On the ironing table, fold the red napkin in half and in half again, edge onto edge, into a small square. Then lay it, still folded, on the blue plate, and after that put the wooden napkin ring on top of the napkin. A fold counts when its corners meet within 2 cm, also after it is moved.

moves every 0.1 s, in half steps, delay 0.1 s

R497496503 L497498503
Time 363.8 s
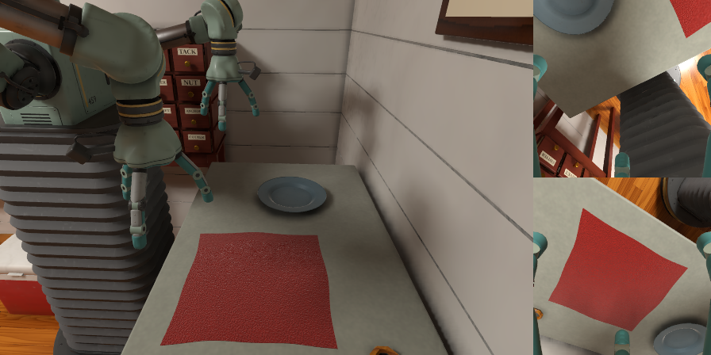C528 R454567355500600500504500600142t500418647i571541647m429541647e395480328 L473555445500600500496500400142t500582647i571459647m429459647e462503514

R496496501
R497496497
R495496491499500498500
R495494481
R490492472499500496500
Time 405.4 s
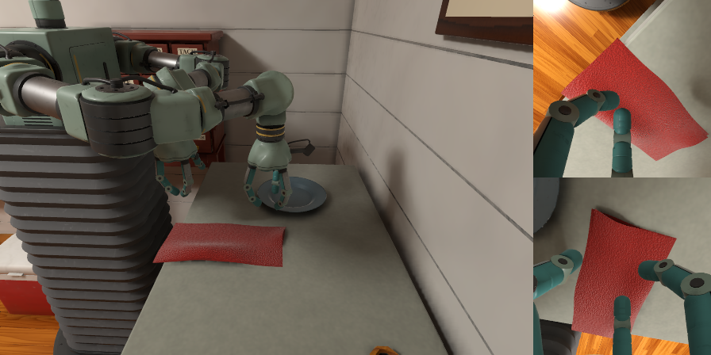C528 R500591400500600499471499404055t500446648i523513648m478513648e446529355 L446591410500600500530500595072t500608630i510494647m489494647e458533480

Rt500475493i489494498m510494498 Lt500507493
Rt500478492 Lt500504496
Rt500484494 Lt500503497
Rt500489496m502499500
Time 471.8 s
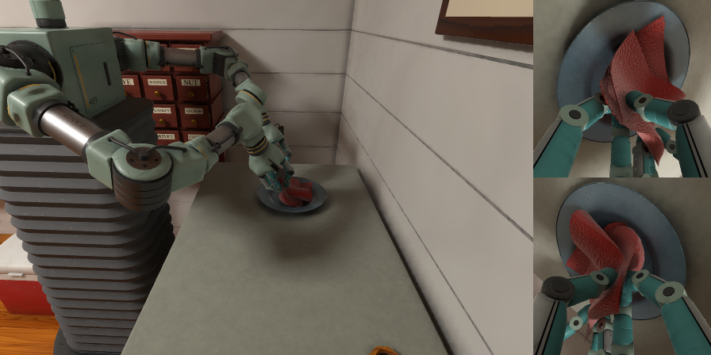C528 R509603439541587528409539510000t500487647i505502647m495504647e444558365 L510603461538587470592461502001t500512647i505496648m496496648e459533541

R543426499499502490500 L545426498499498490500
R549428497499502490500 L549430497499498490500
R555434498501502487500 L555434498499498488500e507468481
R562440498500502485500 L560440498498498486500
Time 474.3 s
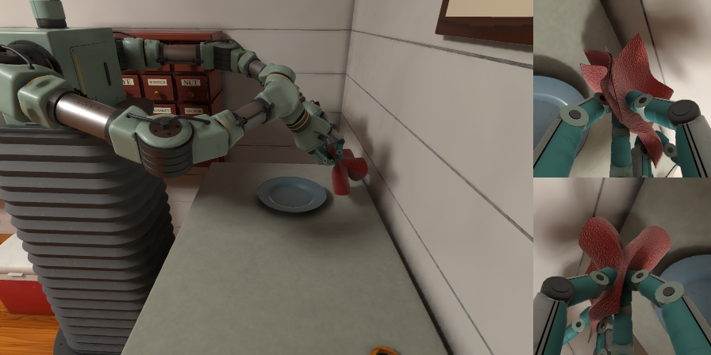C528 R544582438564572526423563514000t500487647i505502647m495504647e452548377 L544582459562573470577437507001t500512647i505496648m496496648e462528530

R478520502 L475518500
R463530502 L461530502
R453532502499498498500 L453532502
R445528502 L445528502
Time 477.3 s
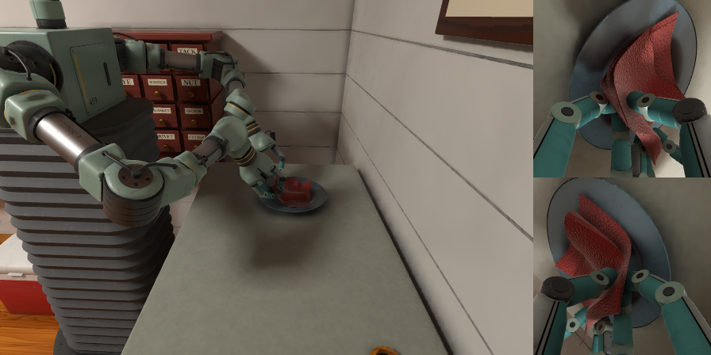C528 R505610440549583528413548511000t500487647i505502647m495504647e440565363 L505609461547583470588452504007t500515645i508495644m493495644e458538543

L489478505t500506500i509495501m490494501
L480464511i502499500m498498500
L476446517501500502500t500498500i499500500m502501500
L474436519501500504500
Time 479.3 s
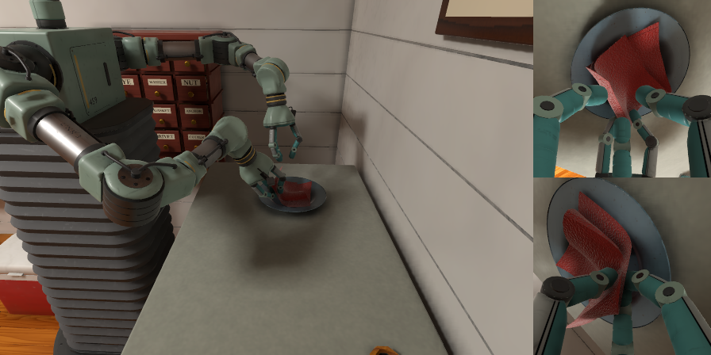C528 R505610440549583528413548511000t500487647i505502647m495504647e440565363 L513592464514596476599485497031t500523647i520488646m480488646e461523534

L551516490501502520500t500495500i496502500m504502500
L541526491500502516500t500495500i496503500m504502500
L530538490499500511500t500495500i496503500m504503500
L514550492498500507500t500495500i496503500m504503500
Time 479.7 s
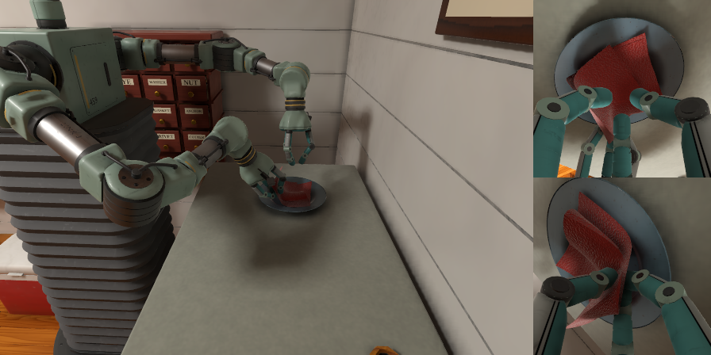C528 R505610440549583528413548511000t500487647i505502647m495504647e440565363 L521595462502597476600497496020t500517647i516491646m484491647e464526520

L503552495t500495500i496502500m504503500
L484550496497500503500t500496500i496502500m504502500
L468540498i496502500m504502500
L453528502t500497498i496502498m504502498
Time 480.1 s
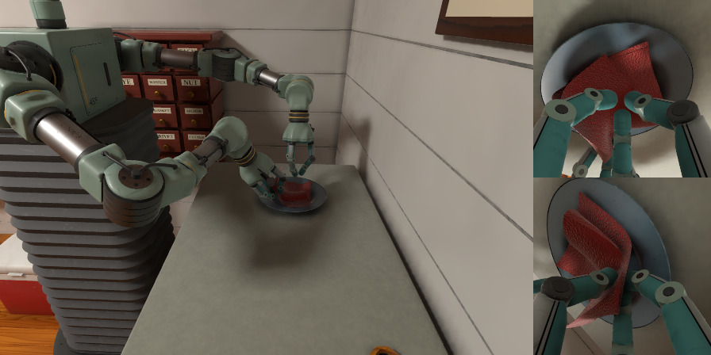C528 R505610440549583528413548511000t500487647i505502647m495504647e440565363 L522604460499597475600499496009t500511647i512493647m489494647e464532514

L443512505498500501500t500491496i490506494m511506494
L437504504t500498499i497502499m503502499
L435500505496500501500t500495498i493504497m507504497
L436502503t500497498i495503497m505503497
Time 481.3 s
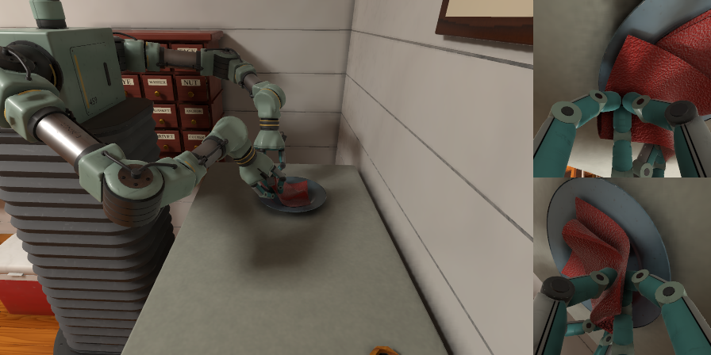C528 R505610440549583528413548511000t500487647i505502647m495504647e440565363 L500610462499596472600500496003t500509646i509495647m492495646e461535534

Lm499499501
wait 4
L508496506505500495500t500497501i497502500m504502500
L518496512508500492500t500496501i495503500m505503500
L525496516511500489500t500495500m505503499
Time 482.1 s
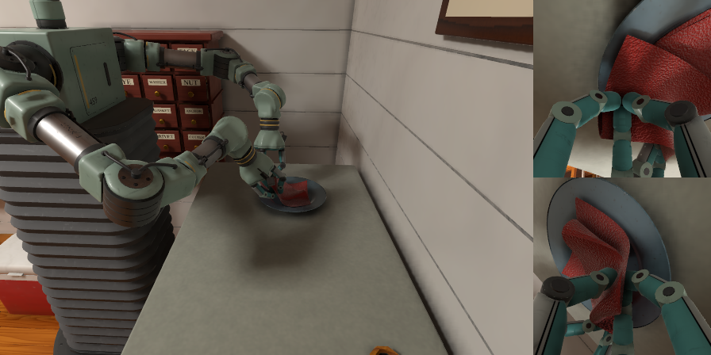C528 R505610440549583528413548511000t500487647i505502647m495504647e440565363 L501610462499596473600500496003t500509646i508495647m492495647e461534533

L527502516511500489500t500493499i494503499m507504499
L524508512t500492499i493504499
L519512509t500490495i488507493m512507493
L510510508t500480488i475515482m525515481
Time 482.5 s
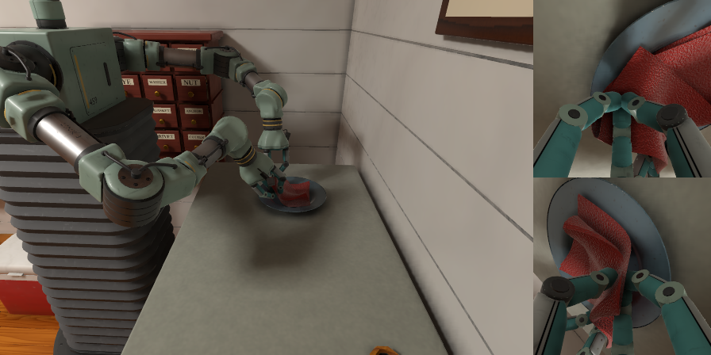C528 R505610440549583528413548511000t500487647i505502647m495504647e440565363 L505610464505598479600494496000t500506649i507496649m493496649e462533531

L503506505t500470479i465521468m536521468
Lt500469478i463522465m537522465
Lt500469478m537522465
Li464522465
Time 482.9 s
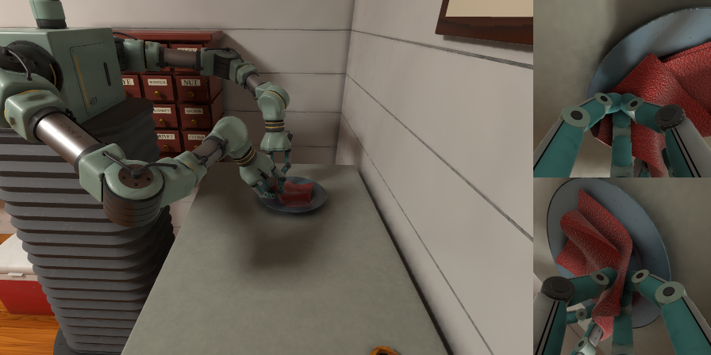C528 R505610440549583528413548511000t500487647i505502647m495504647e440565363 L507612465506598479600493496000t500505648i505496648m495496649e462534531

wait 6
L498500501
hold
hold
L496500501
hold
hold
hold
hold
hold
L498498501
hold
L498500501
hold
hold
L496500501
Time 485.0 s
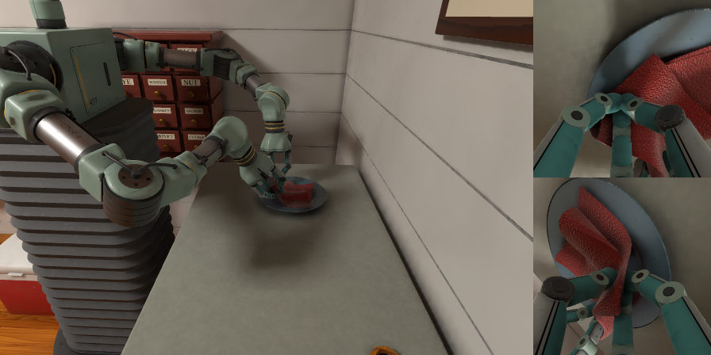C528 R505610440549583528413548511000t500487647i505502647m495504647e440565363 L507612465506598479600493496000t500505648i505496648m495496649e462534531

hold
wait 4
L498500501
L504500501
L512502499
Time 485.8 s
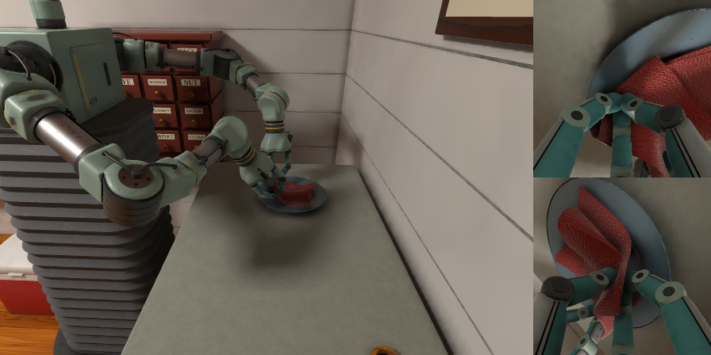C528 R505610440549583528413548511000t500487647i505502647m495504647e440565363 L507612465506598479600493496000t500505648i505496648m495497649e462534531

L518502499
L520500497500498500500
L520500497
L520500497
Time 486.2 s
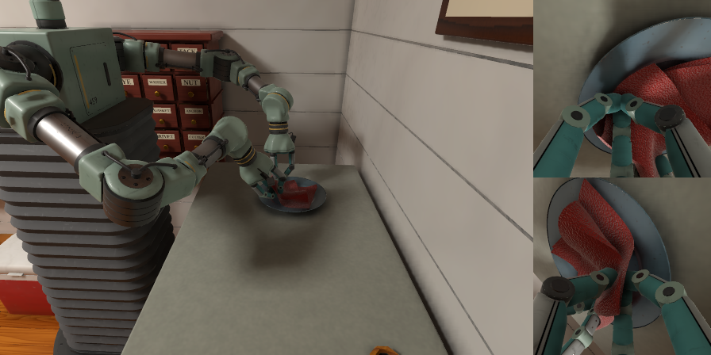C528 R505610440549583528413548511000t500487647i505502647m495504647e440565363 L510613465505598479600494496000t500505648i505496648m495496649e462535529

L520500499
L520498497499500498500
L520500497
L518502497
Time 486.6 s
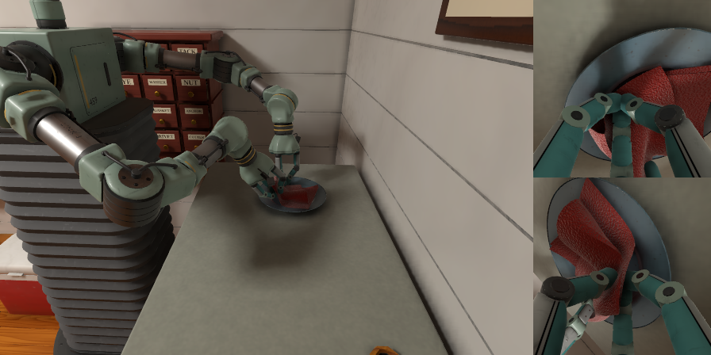C528 R505610440549583528413548511000t500487647i505502647m495504647e440565363 L514614464506598479600493497000t500505648i505496648m495496649e463536525

L518504497
L517504495
L519504495
L519504495
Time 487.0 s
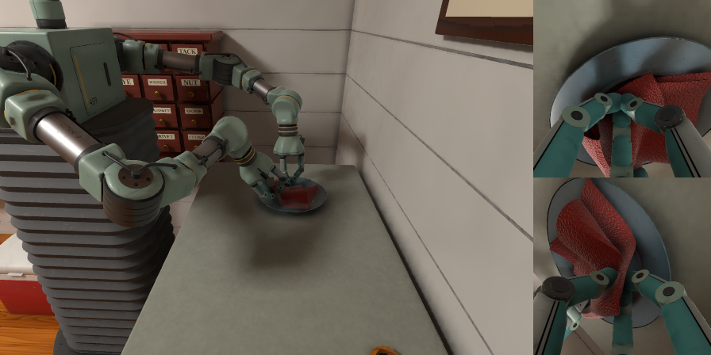C528 R505610440549583528413548511000t500487647i505502647m495504647e440565363 L518615463506598479600493497000t500505648i505496648m495496649e463537522

L519504495
L517504495
L517504495
L517502495
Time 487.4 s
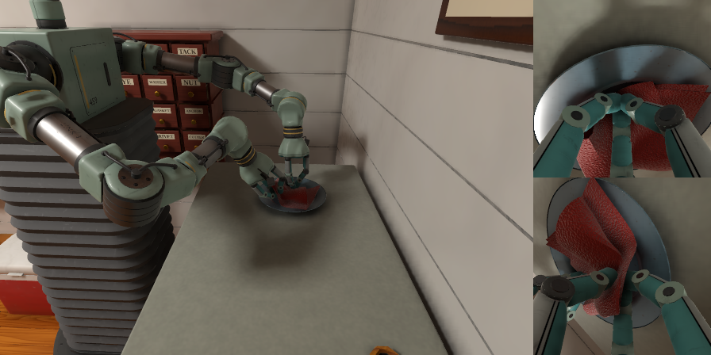C528 R505610440549583528413548511000t500487647i505502647m495504647e440565363 L521616462506598479600493497000t500505648i505496648m495496649e463539516

hold
hold
hold
hold
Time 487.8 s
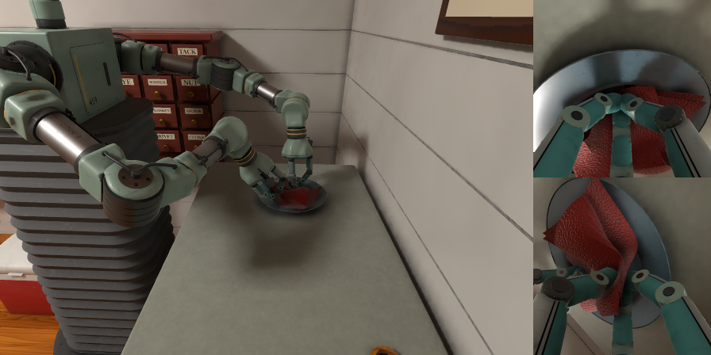C528 R505610440549583528413548511000t500487647i505502647m495504647e440565363 L524616462506598479600493497000t500505648i505496648m495496649e463539512

L497500503
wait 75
L497486503
L499468504
L502444506
R496496501 L498426507
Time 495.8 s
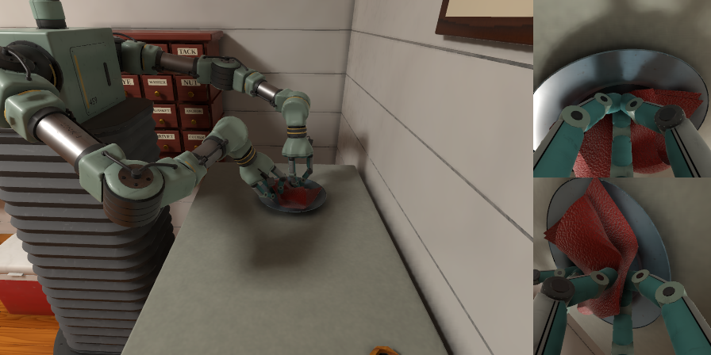C528 R505610440549583528413548511000t500487647i505502647m495504647e440565363 L524614462506598479600493497000t500505648i505496648m495496649e463538513

R489492497 L483420507
R479490491 L468420504
R466488482 L451426501t500499499i498502498m502502498
R458488476 L440432500t500500498i499501498m501501498
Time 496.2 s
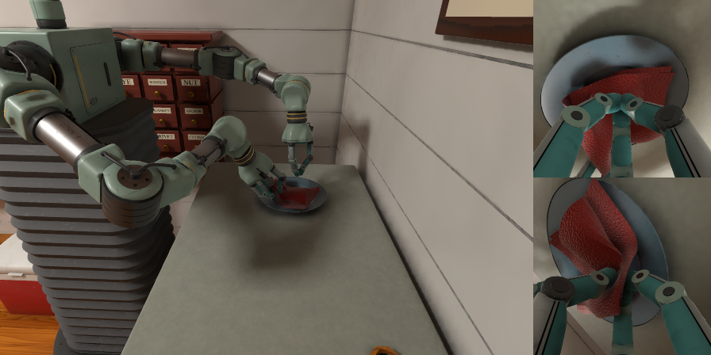C528 R504609439549583528413548511000t500487647i505502647m495504647e439564362 L523602462506598479600493497000t500505648i505496648m495496649e464530518

R450490470499500502500 L433440497t500500498i499501498m501500498
R450492468499500504500 L428448494t500497498i496502497m504502497
R449496466500500506500 L423458490501500502500t500495497i493504496m507504496
R451498463500500506500 L420468486501500504500
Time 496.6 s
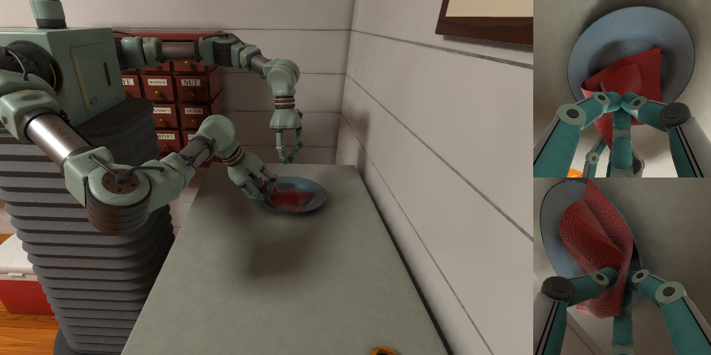C528 R496608434548583528413547511000t500487647i505502647m495504647e436564356 L513592462507598479600493497000t500507647i507495648m493495648e463522527

R451498463500500506500 L417478483501500504500
R449500464 L414488480500500506500
R449500464500498506500 L414492480500500506500
R449502464i467481469 L416494479500502506500
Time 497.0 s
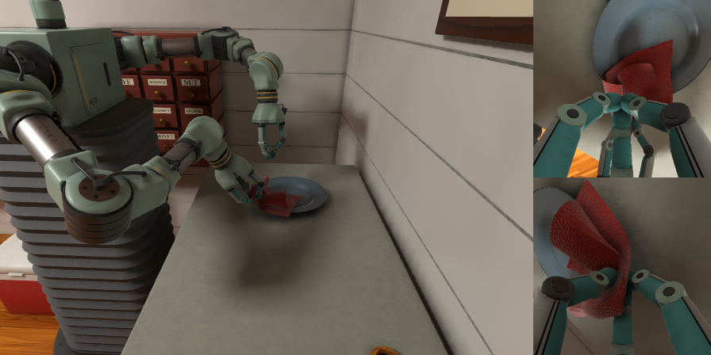C528 R488608428546585528411544511000t500487647i505502647m495504647e431563349 L499588459505598479600494497000t500507647i506496648m493496648e462518532

R451500463499498504500 L416494479500502506500
R451502463499500504500 L416494479
R451502463500500506500 L425496483501500504500
R449504464 L438496486501500504500
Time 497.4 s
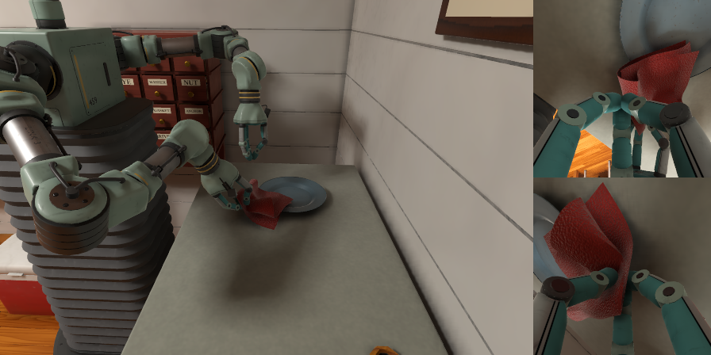C528 R480608422543586528410542510000t500487647i505502647m495504647e425562342 L486588455502598479600498496000t500507647i506496648m493496648e461518533

R449502464500498506500 L461498492
R451504465 L479498497
R453504465500498506500
R451504465
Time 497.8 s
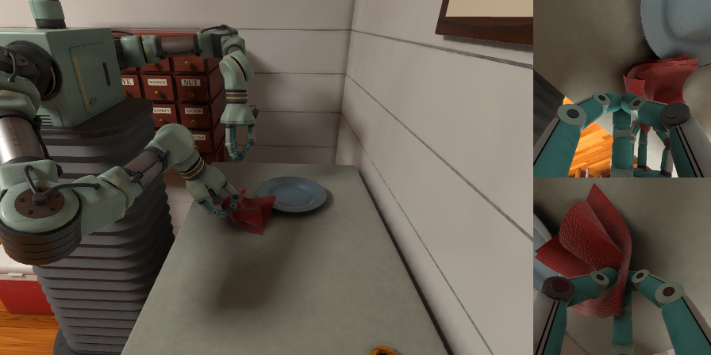C528 R472609416540587528408539510000t500487647i505502647m495504647e418561336 L478587453500598480600499496000t500507647i506496648m493496648e461517533

R451502463501500504500
R449504464501500504500
R451502465499500504500 Li494503496
R454504467500500506500
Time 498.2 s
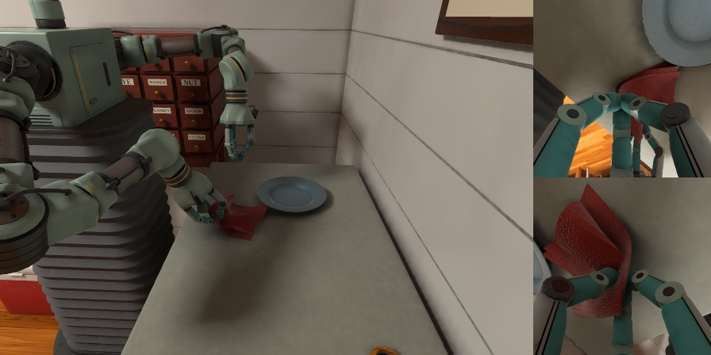C528 R464610409538588529408537510000t500487647i505502647m495504647e410559330 L477587453500598480600499496000t500507647i506496648m493496648e461517533

R459502472
R465502476 Li494503497m506503496
R477500485 Lt500496498
hold
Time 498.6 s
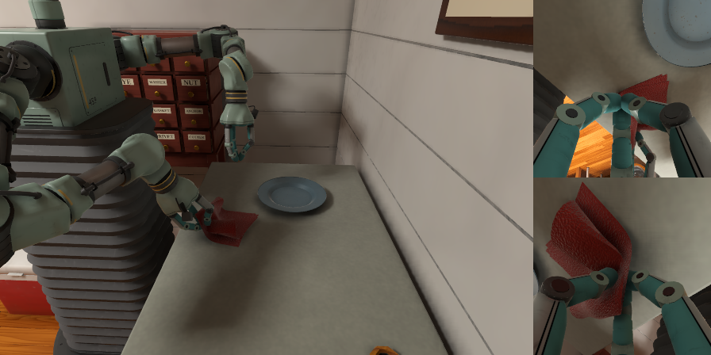C528 R457611404536589529407534510000t500487647i505502647m495504647e403557325 L477587453500598480600499496000t500507647i506495647m494496648e461517533

hold
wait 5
R499498504 Lm506503497
hold
hold
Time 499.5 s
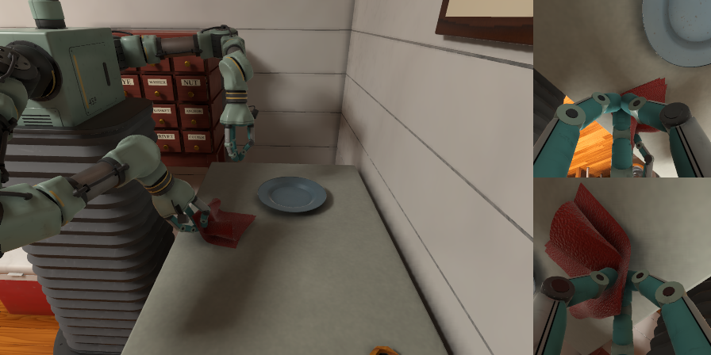C528 R456612403535589529407534510000t500487647i505502647m495504647e402556324 L477587453500598480600499496000t500507647i506495647m493496647e461517533

hold
L500506484501500502500
L500514463501500504500
L501526435502502506500
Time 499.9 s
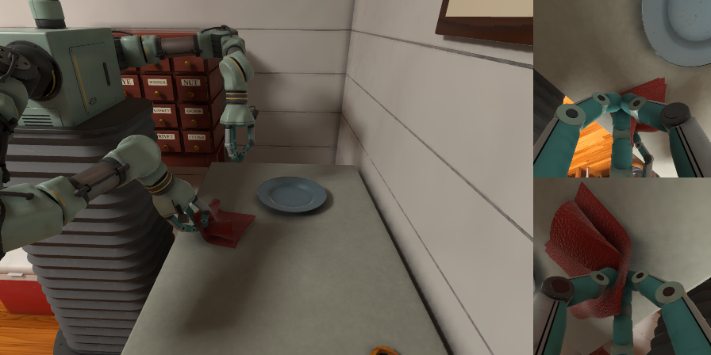C528 R456612403535589529407534510000t500487647i505502647m495504647e402556325 L478588452499598480600500496000t500507647i506495647m493495647e462518532

L503532418502502508500
L502538406502500508500
L501540404502500508500
L501544404502500508500
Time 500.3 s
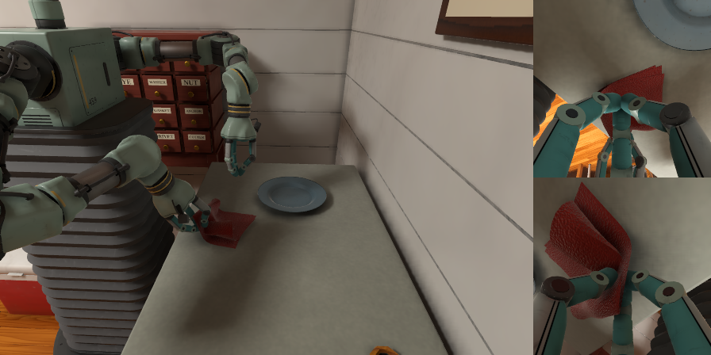C528 R456612403535589529406534510000t500487647i505502647m495504647e402556325 L478594438495598482600505496000t500507647i506495647m493495647e464522519

R497496503 L499550411502502508500i495503497
L493560427
L487572445
L485572467
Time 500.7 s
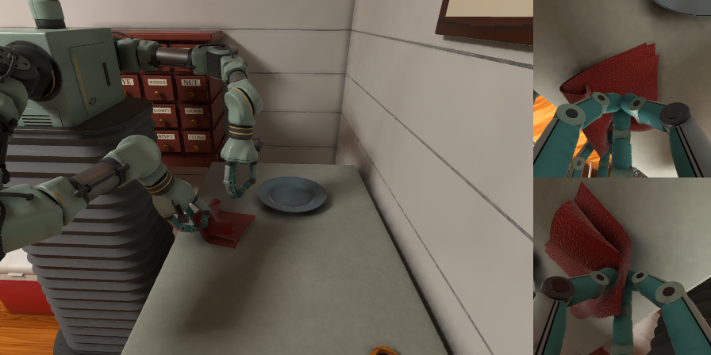C528 R456612403535589529407534510000t500487647i505502647m495504647e402556325 L478603424490598483599509495000t500507647i506495647m493495647e464529501

L485566483
L488550493
L491536496
L493518498
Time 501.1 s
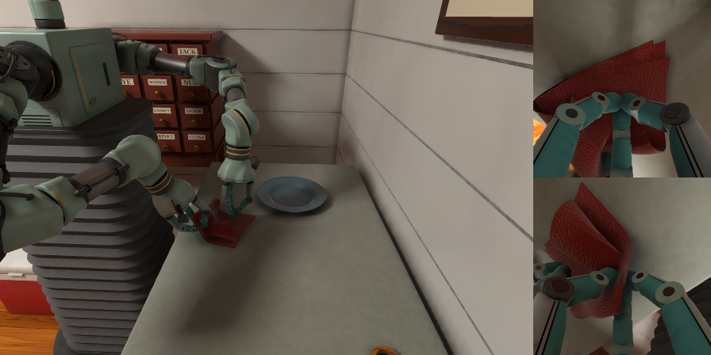C528 R456612403535589529407534510000t500487647i505502647m495504647e402556325 L476614420490598483599509495000t500507647i506495647m493495647e462537496

L496508499
Lt500497498
hold
hold
hold
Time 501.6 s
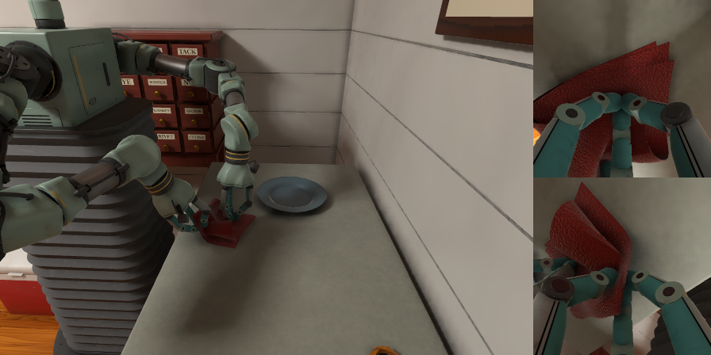C528 R456612403535589529407534510000t500487647i505502647m495504647e402556325 L476616420490598483599509495000t500507646i506495647m493496647e462539495

L497498503
L497500503t500496498
hold
L497500503
L499500502
hold
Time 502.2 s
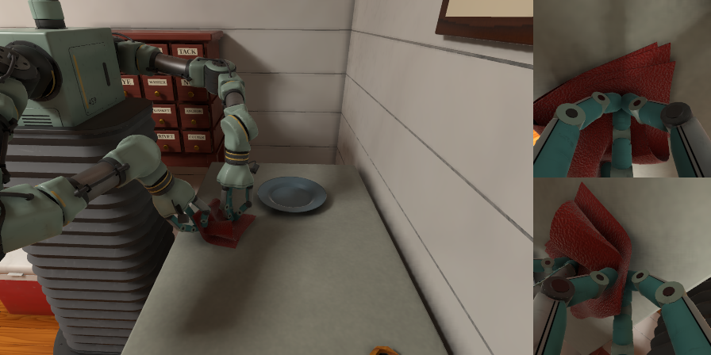C528 R456612403535589529407534510000t500487647i505502647m495504647e402556325 L476617420490598483599509495000t500507646i506495647m493496647e462539495

Li495503497
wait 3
L496498501
L496500501
L497502503m505503497
Lt500484492i481512487m520512487
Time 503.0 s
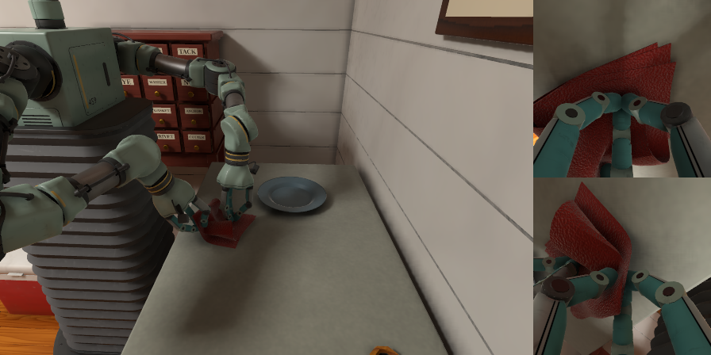C528 R456612403535589529407534510000t500487647i505502647m495504647e402556325 L476617420490598483599509495000t500507646i506496647m493496647e461539495

Lt500474485i469518476m531518475
Lt500470480i465521468m536521467
Li465521468
Lt500471480m536521467
hold
